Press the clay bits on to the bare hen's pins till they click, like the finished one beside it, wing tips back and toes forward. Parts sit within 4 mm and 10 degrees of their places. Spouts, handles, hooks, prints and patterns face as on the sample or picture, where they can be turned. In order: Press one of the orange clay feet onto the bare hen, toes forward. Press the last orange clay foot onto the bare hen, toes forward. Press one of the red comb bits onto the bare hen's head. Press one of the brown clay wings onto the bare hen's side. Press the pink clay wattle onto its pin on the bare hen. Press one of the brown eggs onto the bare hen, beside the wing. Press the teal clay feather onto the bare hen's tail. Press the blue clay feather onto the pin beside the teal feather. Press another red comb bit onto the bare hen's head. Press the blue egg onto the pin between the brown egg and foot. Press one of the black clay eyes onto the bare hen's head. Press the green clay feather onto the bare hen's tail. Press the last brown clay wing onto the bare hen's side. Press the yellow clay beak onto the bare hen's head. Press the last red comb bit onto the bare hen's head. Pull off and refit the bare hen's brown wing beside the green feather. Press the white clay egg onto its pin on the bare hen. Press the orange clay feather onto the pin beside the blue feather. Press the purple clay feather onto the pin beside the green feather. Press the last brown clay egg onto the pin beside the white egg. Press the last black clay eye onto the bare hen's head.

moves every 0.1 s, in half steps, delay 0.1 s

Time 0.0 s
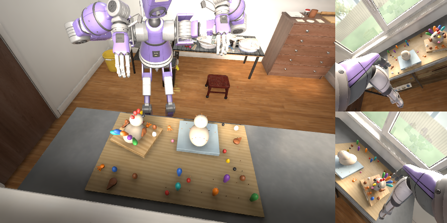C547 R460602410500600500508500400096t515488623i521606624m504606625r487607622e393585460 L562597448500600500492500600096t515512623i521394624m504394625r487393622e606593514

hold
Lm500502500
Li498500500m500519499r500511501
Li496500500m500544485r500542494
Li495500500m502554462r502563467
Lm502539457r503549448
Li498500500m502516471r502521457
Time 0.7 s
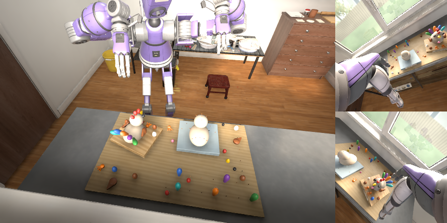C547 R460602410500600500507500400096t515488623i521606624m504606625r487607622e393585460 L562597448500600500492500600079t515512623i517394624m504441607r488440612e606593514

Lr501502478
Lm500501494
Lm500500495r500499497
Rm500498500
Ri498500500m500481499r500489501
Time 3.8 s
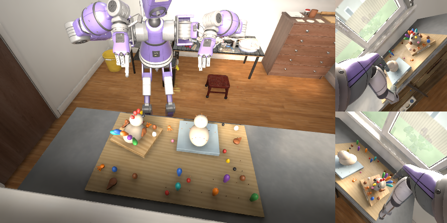C547 R460602410500600500507500400072t515488623i515606624m506544574r490540566e393585460 L545619432509599489536507593029t516484608i516423608m506457574r490459566e605598506

L451564454491538492500t500497499i501503499
L453562453491536492500t500491498i501508497m500500497r500500497
L451564454491536492500t500499500i500500499m500500501r500501500
L453562453491536492500i499498501m500500501r500500501
L453562453491536492500
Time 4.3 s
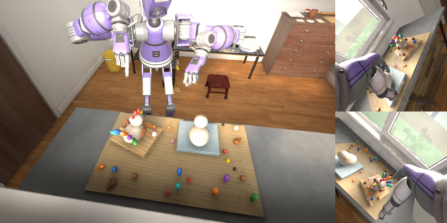C547 R460602410500600500507500400072t515488623i515606624m506544574r490540566e393585460 L533635419511597479565509576021t516479606i517427606m506457574r490460565e601601495

L453562453491536492500
L453564453491536492500
L453564455491536492500
L453562455491536492500e466520454
L453564453491538490500
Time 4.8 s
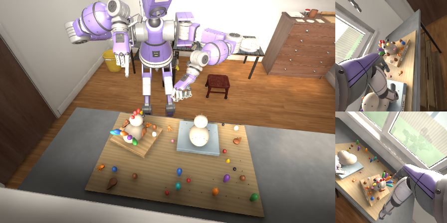C547 R460602410500600500507500400072t515488623i515606624m506544574r490540566e393585460 L520652407510595469586507550024t516481606i516425608m506457574r490459566e594608483

L455560455491536490500
L456562457491536492500
L456564457491536492500
L458562458491534492500
L470550467494526493500
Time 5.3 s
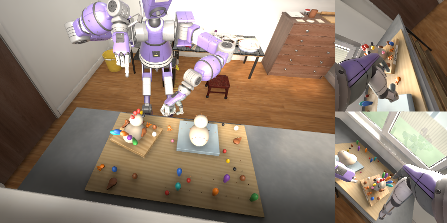C547 R460602410500600500507500400072t515488623i515606624m506544574r490540566e393585460 L509668395506592461598502519025t516481606i516425608m506457574r490459566e582615471

L481536478497516497500
L490520488498508499500
L497508497
hold
hold
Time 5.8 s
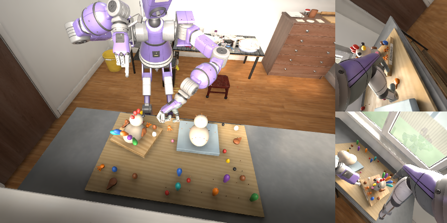C547 R460602410500600500508500400072t515488623i515606624m506544574r490540566e393585460 L505674391504591458600500509025t516481606i516425608m506457574r490459566e575621466

hold
L503510495500502500500t500498500i500503500
L503520491t501496500i501505500
L503530489500504500500i501505500
L503530489499504498500i501505500e485510492
L503526491499504498500i500505500
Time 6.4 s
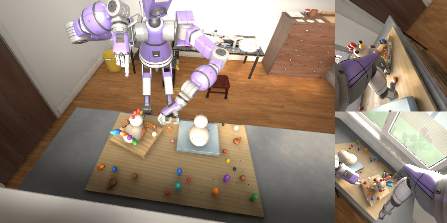C547 R460602410500600500507500400072t515488623i515606624m506544574r490540566e393585460 L506679389503591458600500507018t517477606i517430608m506457574r490459566e573624465

L504516493t500497500i500505500
L503512497500502500500t500497500i501505500
Lt500497500i501505500
Lt500497500i500505500
Lt500497500i500505500
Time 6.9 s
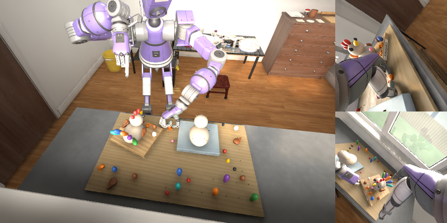C547 R460602410500600500507500400072t515488623i515606624m506544574r490541566e393585460 L506682388503591458600499505011t517473606i518437608m506457574r490459566e572625465

Lt500496500i500505500
Lt500498500i500501499
Lt501499499i501503498m500500499r500500499
L500500500t501498498i501504497m500500497r500500497
L500498500
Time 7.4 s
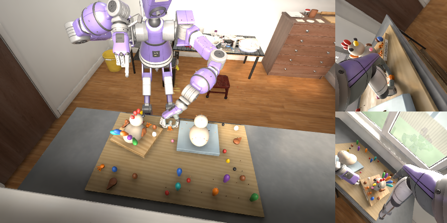C547 R460602410500600500507500400072t515488623i515606624m506544574r490540566e393585460 L506682388503591458600499505006t518470606i518441608m506457573r490459566e572624465

L500492500t500497499i500505499m500500497r500500497
L500484500m500500497r500500497
L499476504500496500500i501505498m500500497r500500497
L500474508500490500500m500500497r500500497
L500480508500480500500
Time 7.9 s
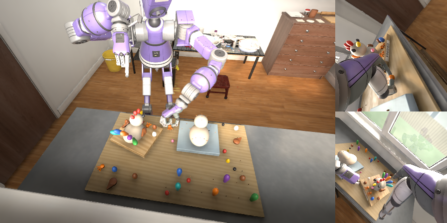C547 R460602410500600500508500400072t515488623i515606624m506544574r490540566e393585460 L506679389503591458600499506005t518469607i518441609m506457569r490459561e573623465

L498488507502470499500m500500497r500499498
L497492505502464499500
L498494507500462500500e504478499
L498494509500460500500m500499499r500499499
L498496509500460500500
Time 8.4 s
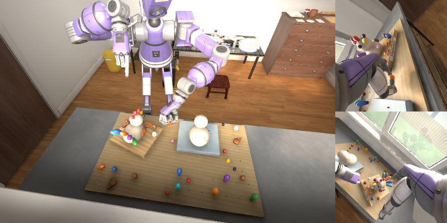C547 R460602410500600500507500400072t515488623i515606624m506544574r490540566e393585460 L506676390514591460595499531005t518469607i518441609m506457565r490458558e575618466

L498496507500460500500
L498498507500460500500
L498496509500462500500
L498498509500460500500
L498498509498460501500
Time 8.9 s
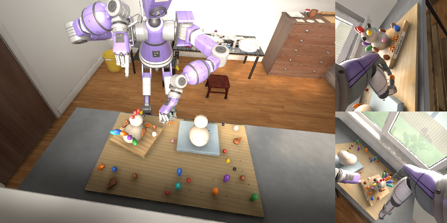C547 R460602410500600500507500400072t515488623i515606624m506544574r490541566e393585460 L506675393527591467579499562005t518469607i518441609m506456564r490458558e573619465

L498498507498460501500
L500500508500460500500e478506488
L500500508500462500500e475498485
L500502508500462500500
L500502508500462500500
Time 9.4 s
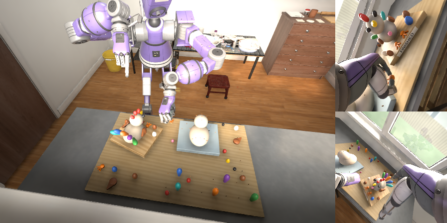C547 R460602410500600500507500400072t515488623i515606624m506544574r490540566e393585460 L507674395536591478553500585005t518469607i518441609m506456564r490458558e568621462

L500504508500460500500
L502504506500460500500
L502504506500462500500
L501504504500462500500
L501506504501462498500
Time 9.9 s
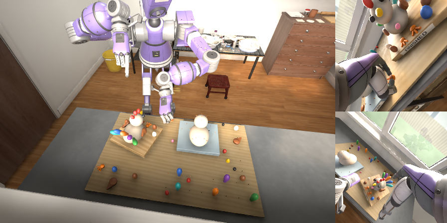C547 R460602410500600500507500400072t515488623i515606624m506544574r490540566e393585460 L507675397541591491521500598005t518469607i518441609m506456564r490458558e560623459

L503510503501464498500
L503514503500472500500
L505514503500482500500e487504498
L504510501e493498498
hold
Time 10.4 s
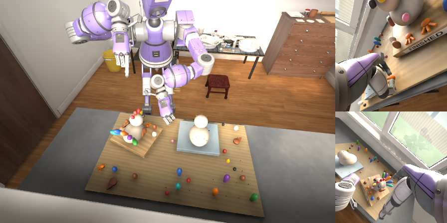C547 R460602410500600500508500400072t515488623i515606624m506544574r490540566e393585460 L508678399542591503493500600005t518469607i518441609m506456564r490458558e553626457

L500502500
hold
hold
L500506500
L500512500
L500514500
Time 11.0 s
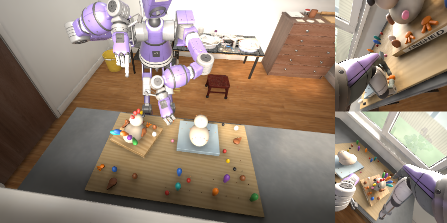C547 R460602410500600500507500400072t515488623i515606624m506544574r490540566e393585460 L508679399542591503493500600005t518469607i518441609m506456564r490458558e553626457

L500514500
hold
hold
hold
Lt500499499i501503498
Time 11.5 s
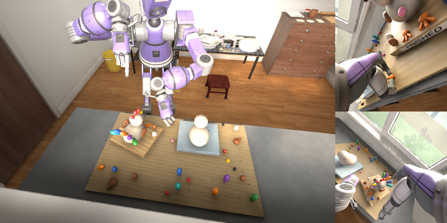C547 R460602410500600500507500400072t515488623i515606624m506544574r490540566e393585460 L508681399542591503493500600005t518468606i518441609m506456564r490458558e553627457

Lt501500500i500501500
Lt500501500i500499500
Lt500502500i500498500
Lt500503500i500497500
Lt500504500i500497500
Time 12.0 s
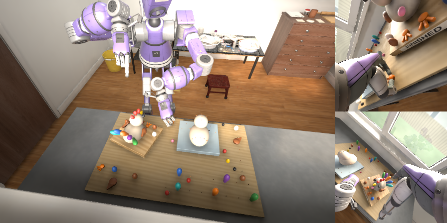C547 R460602410500600500507500400072t515488623i515606624m506544574r490540566e393585460 L508681399542591503493500600007t518470606i518439609m506456564r490458558e553627457

Lt499508501i498491499m500501504r500501503
L500498500t498512502i498487499m500500506r500501505
Lt499508500m500501507r500502506
Lt500503499m500500505r500501505
Li500499500m500500503
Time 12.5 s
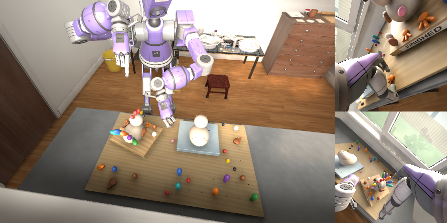C547 R460602410500600500507500400072t515488623i515606624m506544574r490540566e393585460 L508681399542591503493500600026t516482607i516425608m506457571r490460563e553627457

Lm500500502
Lr500500501
hold
L498492501
L494480500
L491466498
L489460499
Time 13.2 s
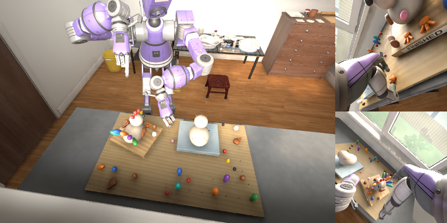C547 R460602410500600500508500400072t515488623i515606624m506544574r490540566e393585460 L507678399542591503493500600026t517482606i516425608m506457574r490460566e552626457

L487458500
L489462499
L492474500
L496486501
hold
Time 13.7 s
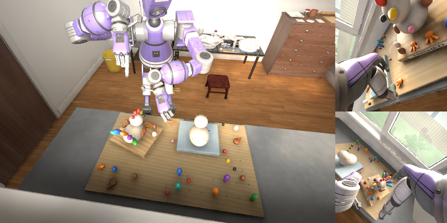C547 R460602410500600500507500400072t515488623i515606624m506544574r490541566e393585460 L505669399542591503493500600026t517482606i516425608m506457574r490460566e551622455

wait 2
Rt500505501i500495501
Rt500511502i500490502
Rt500512501i500488501
Rt500511499i500487494
Rt500510493i500489490
Rt500511487i501489484
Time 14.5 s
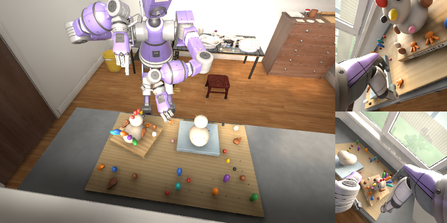C547 R460602410500600500508500400050t515501624i515590624m506544574r490540566e393585460 L505669399542591503493500600026t517482606i516425608m506457574r490460566e551622455

Rt501511484i501490488
Rt501509488i500496493
Rt500505494i500497498
Rt500503498
Ri501496499m500500499r500500499
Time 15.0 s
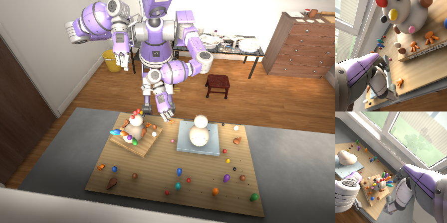C547 R460602410500600500507500400027t516518607i516577608m506544574r490540566e393585460 L505669399542591503493500600026t517482606i516425608m506457574r490460566e551622455

Ri500499500m501500500r500499500
Rm500500501
Rm500500501
hold
Rr500501500
hold
L506494507501502502500
L516482518499504504500
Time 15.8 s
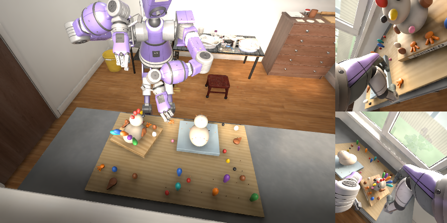C547 R460602410500600500507500400025t517519606i516574607m506544575r490540566e393585460 L505669399542591503493500600026t517482606i516425608m506457574r490460566e551622455

R506508500501500502500 L529466535500510508500e561480517
R516522497499498504500 L545452553502514514500
R534544494497496511500 L556442569505518517500
R549564490496494516500 L561438574505520517500
R559582487497494520500 L564434577505520517500
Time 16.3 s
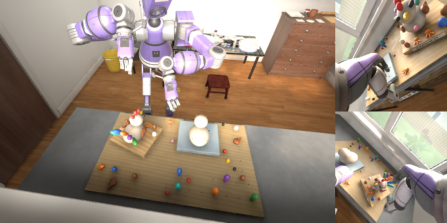C547 R464608410495600499509499400025t517519606i516574607m506544575r490541566e396586458 L514659411533594500504499600026t517482606i516425608m506457574r490460566e568618461

R565592487496492522500 L565432579504520520500
R565590487496492522500 L562434578506520519500e594472587
R567592487496492522500 L562434578506522519500e593466602
R567594487494492523500 L565434579506522519500
R567594487494492523500 L565434579504522520500
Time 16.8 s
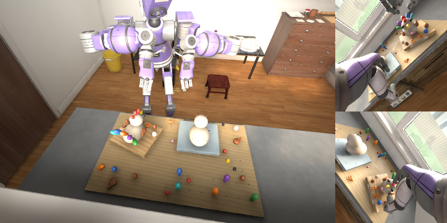C547 R480631406476597495516499401025t517519606i516574608m506544575r490541566e411592449 L530642430517599498523498597026t517482606i516425608m506457574r490460566e593612482

R563594488496492522500 L562440576505520517500
R565594487496492522500 L561440574505520517500
R563592488494492523500 L552454564505516515500
R565596487494492523500 L539468549503512512500
R561592486495492520500 L523484529502508508500
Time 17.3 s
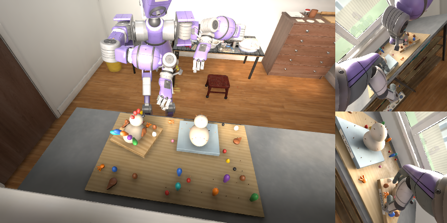C547 R496655402457590489523499403025t517519606i516575608m506544575r490541566e434600444 L544628449502600499539500592026t517482606i516425608m506457574r490460566e607606513

R556590486495492520500e586562510 L510494512
R545578489496492516500e564572512
R529562493497494511500e543568512
R513536494497498505500e519544509
Re507520504
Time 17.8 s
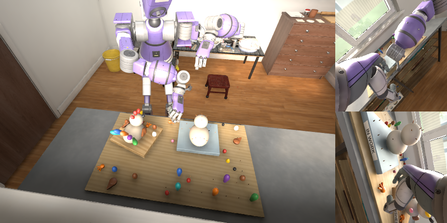C547 R507674399445582484528500404025t517519606i516575608m506544575r490541566e453616447 L546627451500600500541500591026t517482606i516425608m506457574r490460566e608605520

R500504500
hold
hold
R496508499t500504500i500495500
R493518498e492522502
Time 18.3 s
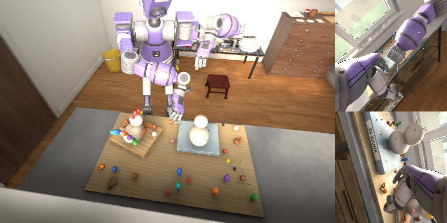C547 R507676399445582483529500404023t517520606i516573608m506544575r490541566e454618447 L546627451500600500541500591026t517482606i516425608m506457574r490460566e608605520

R489526497500498500500i500495500e490536503
R489528497t500502500i500495500
R491522498i500495500
R496514499t501503500i501495500
R496506499t501504500i501495500
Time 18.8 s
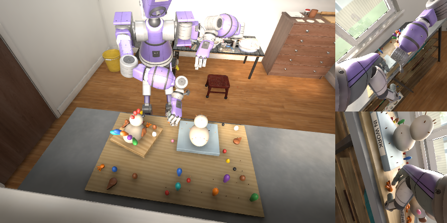C547 R505681399445582483529500404015t517524606i517566608m506544575r490541566e452624448 L546627451500600500541500591026t517482606i516425608m506457574r490460566e608605520

Rt501504500i501495500
Rt500504500i500495500
R500500500t500503500i500495500
Rt500504500i500495500
Rt500500499i500498499m500500499r500500499
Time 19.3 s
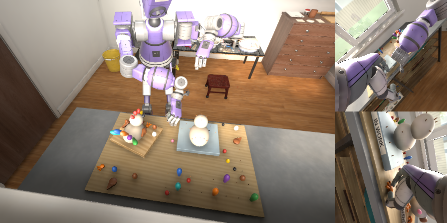C547 R504682399445582483529500404007t517529607i518559608m506543575r490541566e451624448 L546627451500600500541500591026t517482606i516425608m506457574r490460566e608605520

Rt501502498i501497497m500500497r500500497
hold
Rt500503499i500497499m500500497r500500497
R500492500m500500497r500500497
R502484499t499501500m500500497
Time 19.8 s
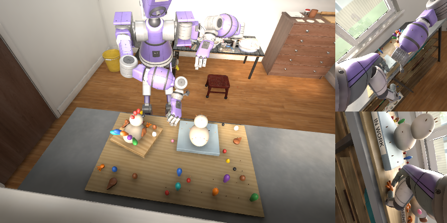C547 R504682399445582483529500404006t518531606i518559608m506544571r490541563e451624448 L546627451500600500541500591026t517482606i516425608m506457574r490460566e608605520

R506472500r500501498
R513464500500498500500
R521462500500486500500
R527468500499474498500
R529476500499466498500
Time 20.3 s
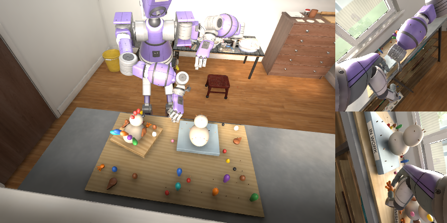C547 R507674399447582479535500406006t517530607i518559608m506544568r490542560e452620447 L546627451500600500541500591026t517482606i516425608m506457574r490460566e608605520

R529482498498464499500
R530486495498462499500
R530490495498462499500
R529492493498464499500
R530494495499462496500
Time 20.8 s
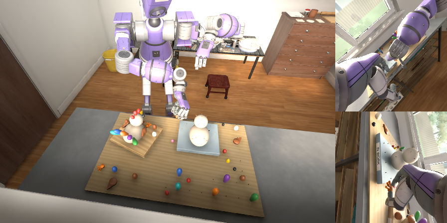C547 R515670397457582462563498422006t517530607i518559608m506544568r490542560e447616446 L546627451500600500541500591026t517482606i516425608m506457574r490460566e608605520

R530496495499462496500e480506497
R529496493499462496500e480504497
R530498495498462499500
R529498492498462499500
R531498493497462497500
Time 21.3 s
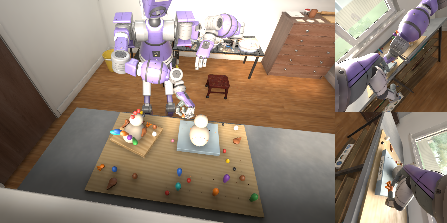C547 R525669395475582448587495451006t517530607i518559608m506544568r490542560e443616445 L546627451500600500541500591026t517482606i516425608m506457574r490460566e608605520

R529498492499464496500e491488498
R529502492499462498500e499474498
R528502490499462498500e506464498
R528504490499462496500e512464499
R528504488499462496500e517462501
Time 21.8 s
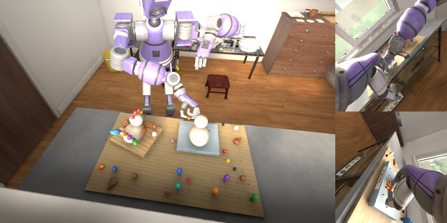C547 R533669392495581442598493482006t517530607i518559608m506544568r490542560e443609444 L546627451500600500541500591026t517482606i516425608m506457574r490460566e608605520

R525508486499464498500e531452506
R523510487499466498500e556428515
R516512483499476498500e580422524 Le500502500
R508512477499488498500
R503504480498494499500
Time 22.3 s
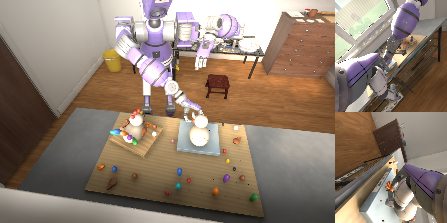C547 R538671389510581442600492505006t517530607i518559608m506544568r490542560e454597447 L546627451500600500541500591026t517482606i516425608m506457574r490460566e608606520

R500510494500496500500 L500504500
hold
hold
hold
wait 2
R498502501
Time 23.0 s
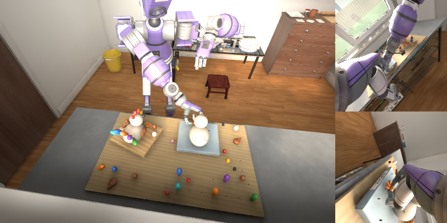C547 R538672387511580442599491507006t517530607i518559608m506544568r490542560e463593451 L546627451500600500541500591026t517482606i516425608m506457574r490460566e608605520

hold
R500502500
hold
hold
R501502502504500499500e493504498
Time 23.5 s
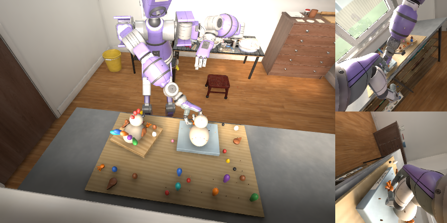C547 R538673387511580442599491507006t517530607i518559608m506544568r490542560e463593451 L546627451500600500541500591026t517482606i516425608m506457574r490460566e608605520

R503506503506500498500e493508498
R501508502e499510496
R501506502e499508496
R500508500e495508497
R500508500e497510497
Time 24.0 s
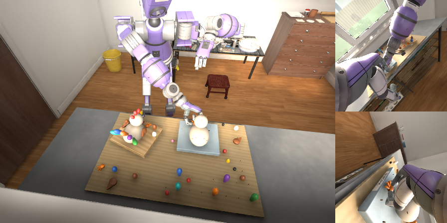C547 R539674388512582444599490507006t517530607i518559608m506544568r490542560e462594450 L546627451500600500541500591026t517482606i516425608m506457574r490460566e608605520

R500506500e499508496
R500508500e499508498
Re499506498
hold
Rt501502499m500500499
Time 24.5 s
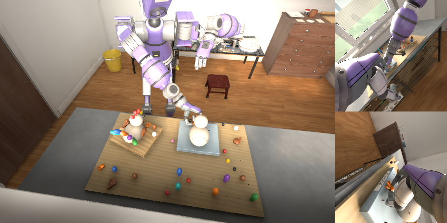C547 R539675388512582444599490507005t517531606i518559608m506544568r490542560e461596450 L546627451500600500541500591026t517482606i516425608m506457574r490460566e608605520

Ri501496499
Rt501503499m500501498r500500499
R500500500i501495498m500501498r500501498
R500494500t500502499m500501498e498494501
R500490500e498492501
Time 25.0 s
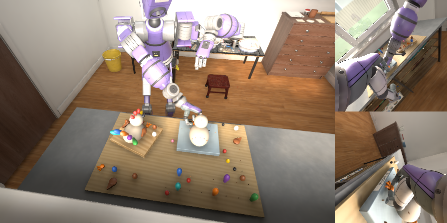C547 R539675388512582444599490507005t518532606i518559608m506545566r490542559e461596450 L546627451500600500541500591026t517482606i516425608m506457574r490460566e608606520

R499488498t500501499i501495498m500500499r500500499e498494499
Rt500500499i501496498m500499500r500499500
Rm500499501r500499501
Ri500496498m500499502r500499502
Rm500500502
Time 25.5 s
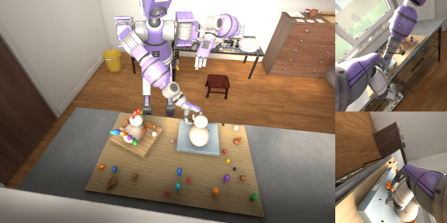C547 R539673387512582444599490507006t518531606i519559608m506544566r490542559e461595450 L546627451500600500541500591026t517482606i516425608m506457574r490460566e608605520

hold
hold
hold
R500498500
hold
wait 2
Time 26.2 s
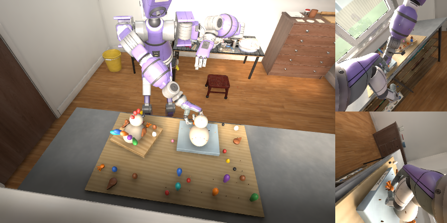C547 R539673387512582444599490507006t518531606i518559608m507544567r490541560e461594450 L546627451500600500541500591026t517482606i516425608m506457574r490460566e608605520

R500500500507498496500
R500502500512494492500e502506499
R499502498514492492500
R499504498514494492500
R500504500511496495500e494520493
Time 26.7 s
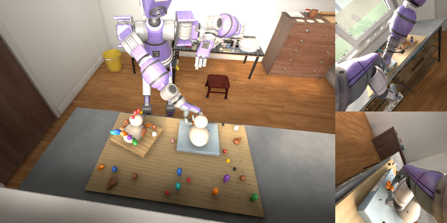C547 R539673387518585451598485510006t518531606i518559608m507544567r490541560e461595450 L546627451500600500541500591026t517482606i516425608m506457574r490460566e608605520

R500506500
R500506500
R499502498
R499506498
R499506498e493512496
